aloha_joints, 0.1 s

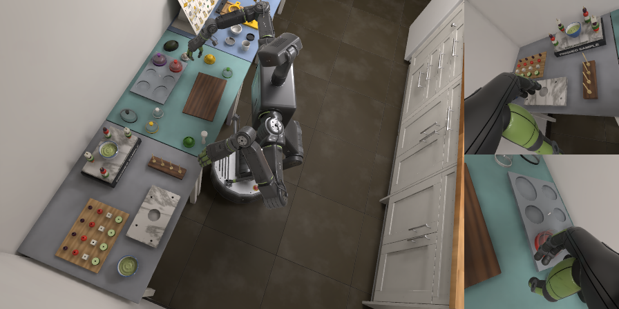R joints 75 89 -90 107 93 -41 -12, 419 -409 110, -4 0 -100, 90 44 -4, 27, tips 15 26 124, 23 68 125, 6 68 125, -10 40 66, -21 39 60. L joints 105 93 -53 133 -83 104 -131, 292 367 387, 0 -1 -100, -98 -19 0, 96, tips 15 12 123, 21 -106 124, 4 -106 125, -13 -107 122, -28 -104 102. Torso joints 431. Base. Camera 354 901 1593, -10 -41 -91, -99 -2 12
[1.834, 1.629, -0.932, 2.317, -1.457, 1.823, -2.284, 1.00, 0.015, 0.012, 0.123, 0.021, -0.106, 0.124, 0.004, -0.106, 0.125, -0.013, -0.107, 0.122, -0.028, -0.104, 0.102, 1.308, 1.557, -1.571, 1.863, 1.625, -0.721, -0.205, 0.28, 0.015, 0.026, 0.124, 0.023, 0.068, 0.125, 0.006, 0.068, 0.125, -0.010, 0.040, 0.066, -0.021, 0.039, 0.060, 0.431, 0.000, 0.000, 0.000]

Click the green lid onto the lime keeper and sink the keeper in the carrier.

[1.836, 1.627, -0.930, 2.315, -1.456, 1.827, -2.284, 1.00, 0.015, 0.012, 0.123, 0.021, -0.106, 0.124, 0.004, -0.106, 0.125, -0.013, -0.107, 0.122, -0.028, -0.104, 0.102, 1.298, 1.706, -1.600, 1.991, 1.758, -0.708, -0.440, 0.29, 0.015, 0.026, 0.124, 0.023, 0.068, 0.125, 0.006, 0.068, 0.125, -0.010, 0.040, 0.065, -0.021, 0.039, 0.060, 0.430, 0.000, 0.000, 0.000]
